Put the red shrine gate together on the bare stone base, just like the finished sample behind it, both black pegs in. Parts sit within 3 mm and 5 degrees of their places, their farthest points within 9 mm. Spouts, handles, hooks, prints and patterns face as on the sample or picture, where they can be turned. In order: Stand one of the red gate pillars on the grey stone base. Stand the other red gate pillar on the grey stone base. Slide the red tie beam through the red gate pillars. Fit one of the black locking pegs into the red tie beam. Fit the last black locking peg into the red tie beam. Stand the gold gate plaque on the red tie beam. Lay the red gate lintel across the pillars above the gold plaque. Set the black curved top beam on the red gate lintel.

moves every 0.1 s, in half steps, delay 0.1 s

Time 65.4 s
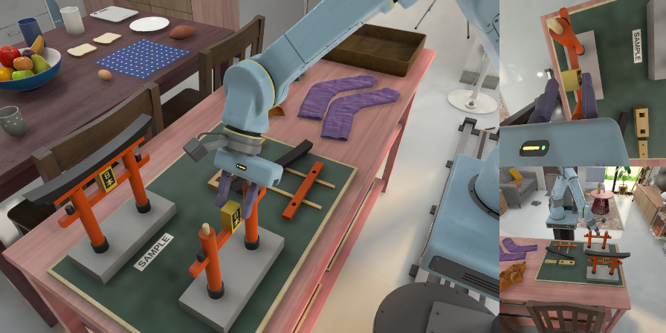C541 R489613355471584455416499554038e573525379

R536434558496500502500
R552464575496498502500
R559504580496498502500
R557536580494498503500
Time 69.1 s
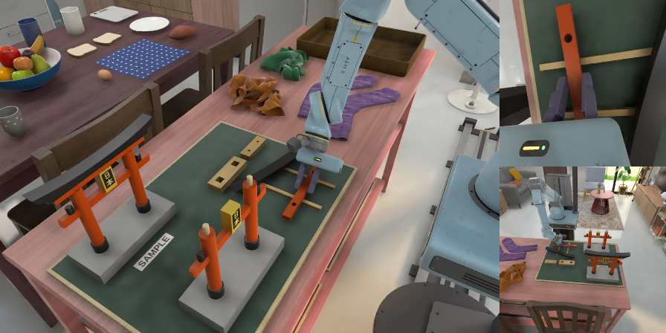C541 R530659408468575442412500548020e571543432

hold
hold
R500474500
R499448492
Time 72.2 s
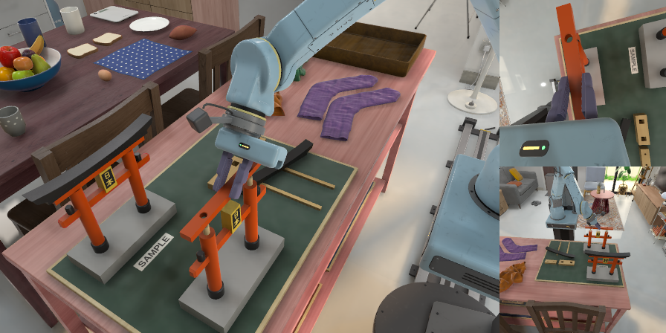C541 R490604352465576445415500553019e576522384

R502512500
R500512500
R500512498
R500512498
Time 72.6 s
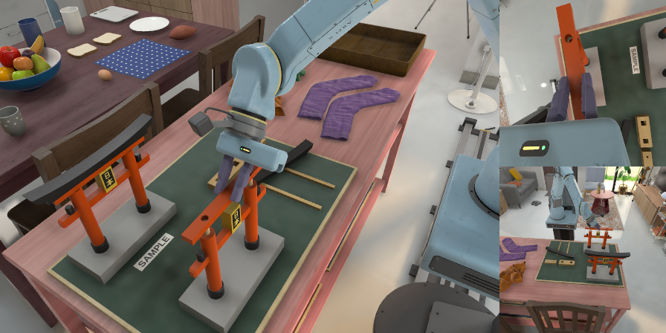C541 R490606352465575444415500553019e576522385

R502512500
R502512500
R500514500
R498516500
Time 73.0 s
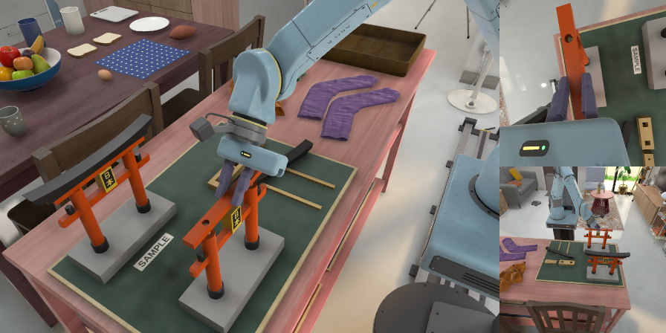C541 R490608352465575444415500553019e575523385

R500514500
R500514500
R500514500
R500516500
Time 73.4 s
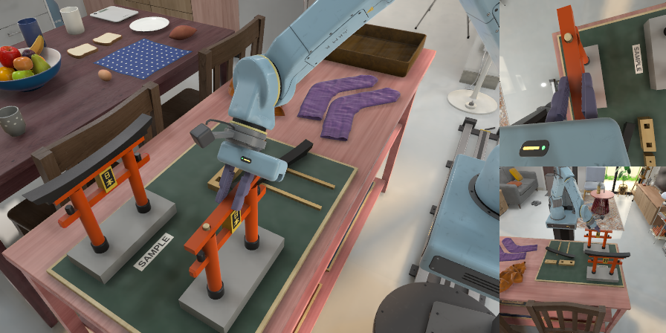C541 R490610352465575444415500553020e574524385

R500518500502500500500
hold
R500512500
R500508500
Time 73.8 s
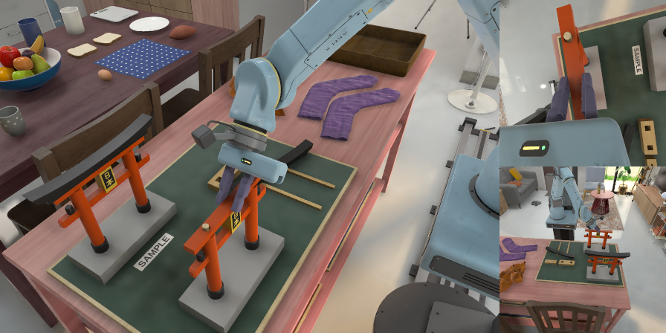C541 R490611352464574443415500553019e573524386

R500504500
R500500500
hold
hold
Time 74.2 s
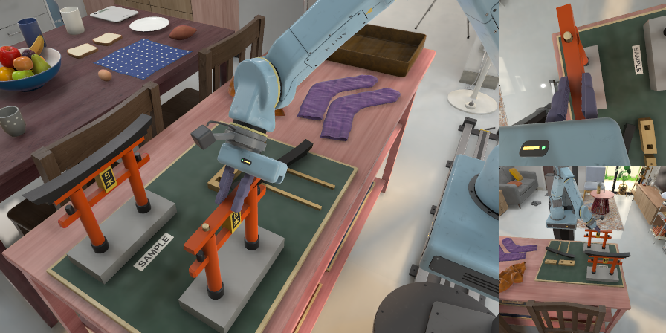C541 R490611352465575444415500553019e573524386

hold
R500500502500500500513
hold
hold
hold
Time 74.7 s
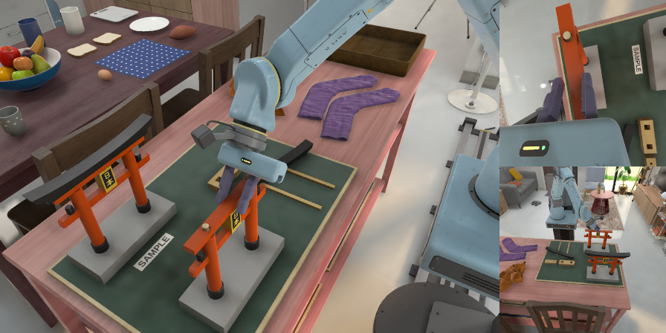C541 R490611352465575444415500553032e573524386

hold
hold
R501482508
R502464520
R513456545502502500500
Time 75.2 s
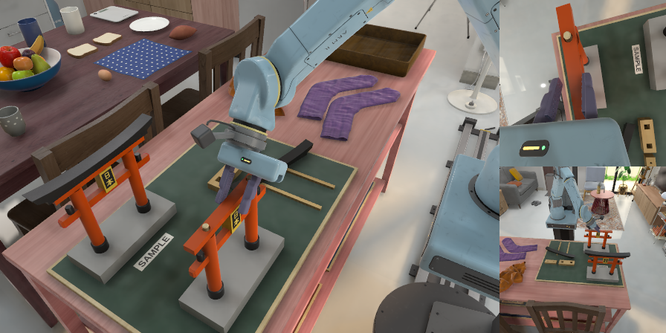C541 R490610352465575444415500553032e574524386

R523462568502506500504
R531478587500508500500
R535498599500508498504
R533512603502510498500
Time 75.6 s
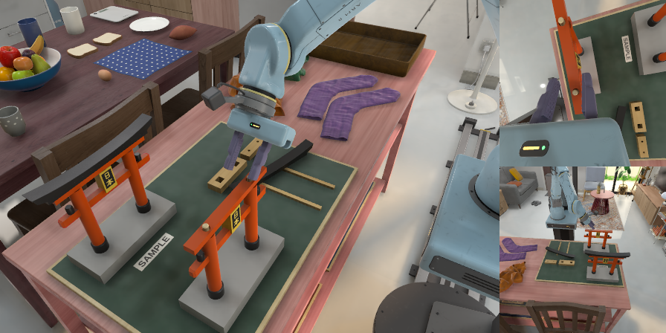C541 R494602366463575446417499556036e581518390

R533516599502510498500
R534526597502510498500
R532538595502510500500
R530548591502510500500
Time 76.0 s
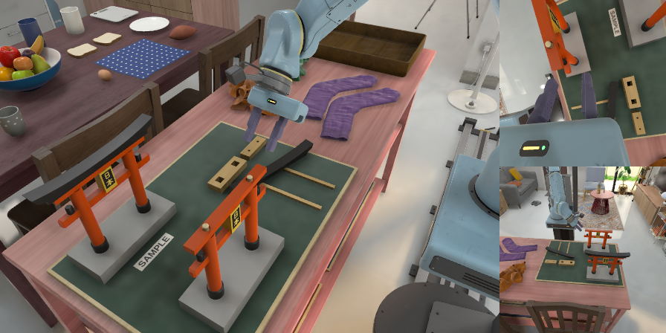C541 R502605388460576449421500562040e585517399

R529556587500510498503
R527564584500510498500
R527568580502510498500
R526570576502510500500
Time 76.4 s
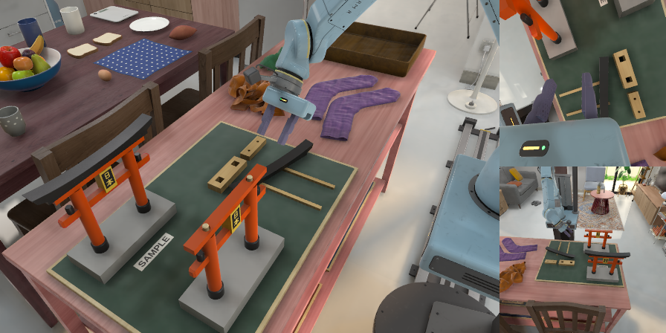C541 R509617407457577453426500568042e584520409

R526574576502510500500
R524576576502510498500
R524574570502510498500
R518572558502508500500
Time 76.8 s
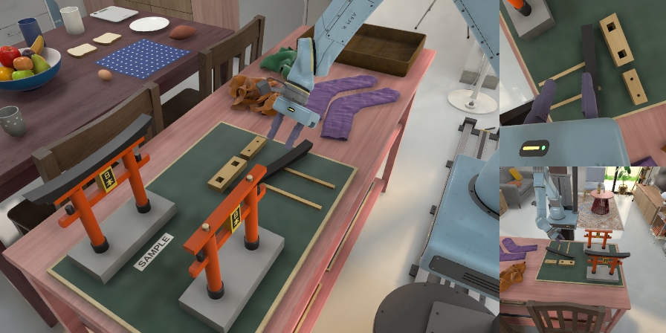C541 R514633423454578457431500573043e580528421

R511568543502506500500
R498560520
R492548499500502498500
R493528495
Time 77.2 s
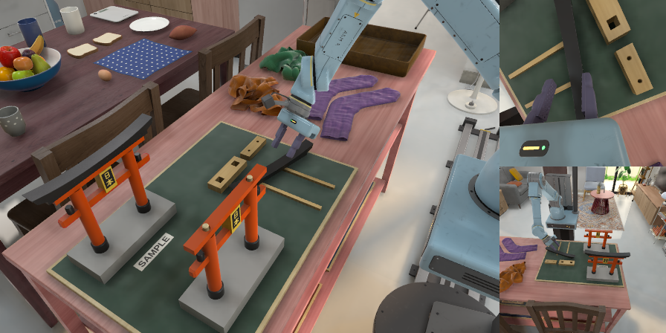C541 R517648433452578459435500576042e576537431

hold
R500498500
hold
hold
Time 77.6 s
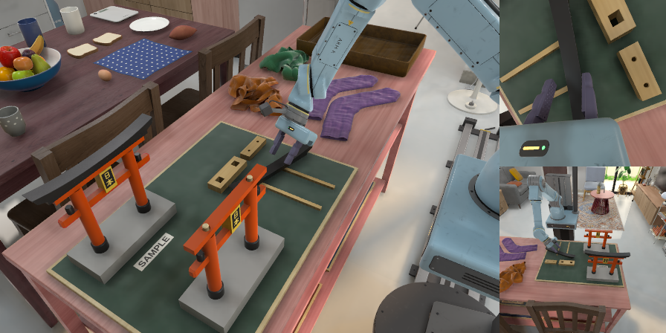C541 R516651432453578460435500576043e574540432

R500500500
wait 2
R493512495500500500497
R487526487
R484532486
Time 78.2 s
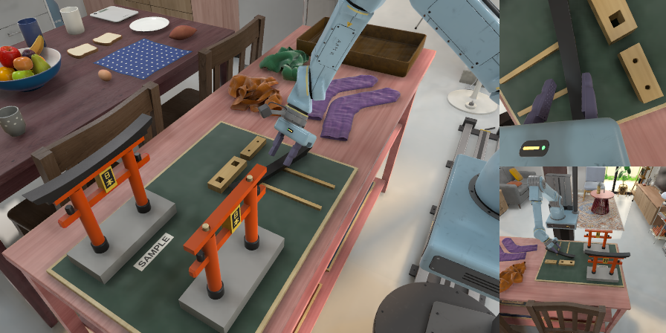C541 R515653431453578460435500576041e573541432

R488528485
R493522487e493516509
R493514489
R497506494
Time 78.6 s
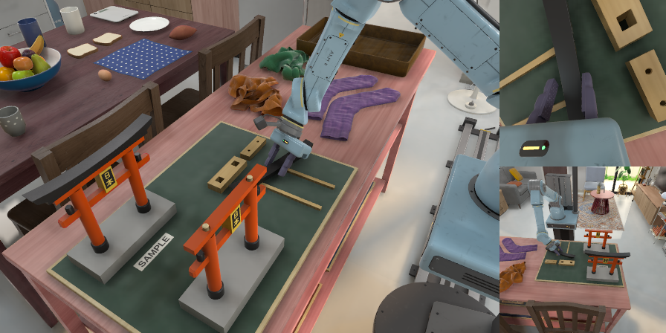C541 R512659428453578460435500576040e570545433

R500502496500500500497
hold
hold
R500500500500500500464
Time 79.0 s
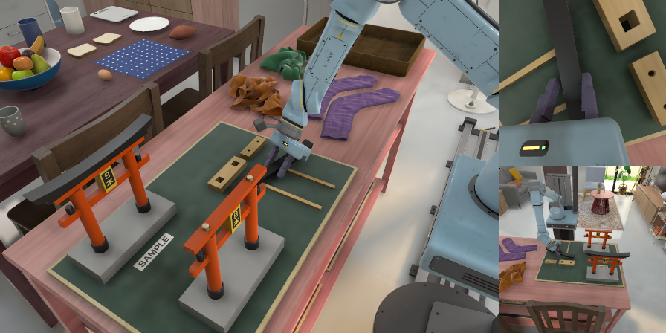C541 R512659428453578460435500576037e569546433

hold
hold
hold
hold
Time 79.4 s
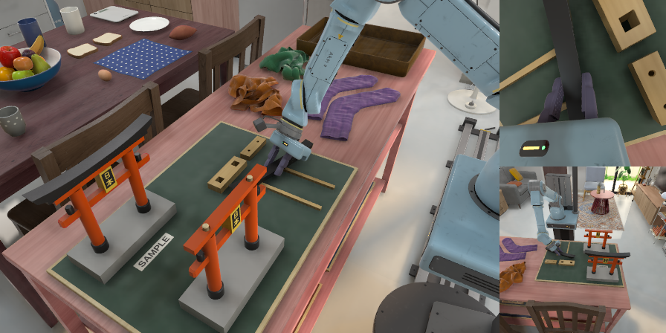C541 R512659428453578460435500576027e569546433

hold
R498474500
R495446494
R487430469500496500500
R476428446500492500500
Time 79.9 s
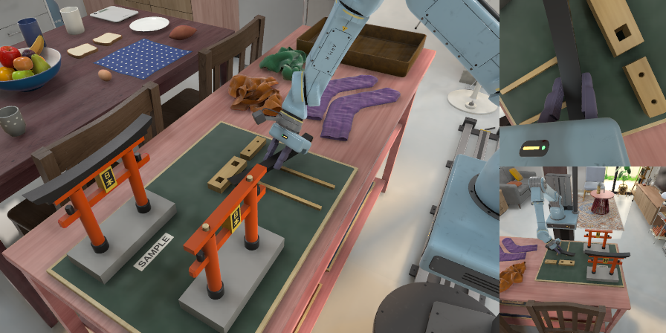C541 R512652426453578460435500576027e571542431

R467426431500490500500
R466428425500490500500
R463428421500490500500
R463426421500490500500
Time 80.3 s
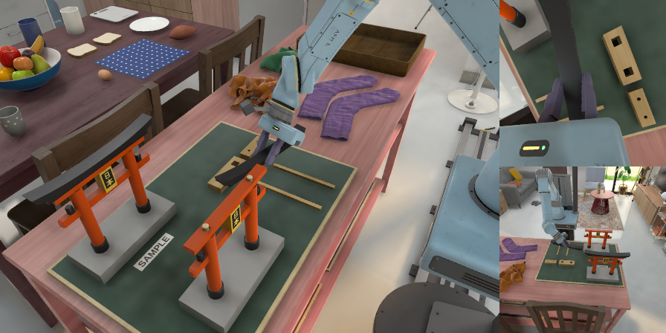C541 R504636411456578456430500571027e573532417

R462426424500490500500
R464428423498490500500
R463428421498490502500
R465430421500490502500
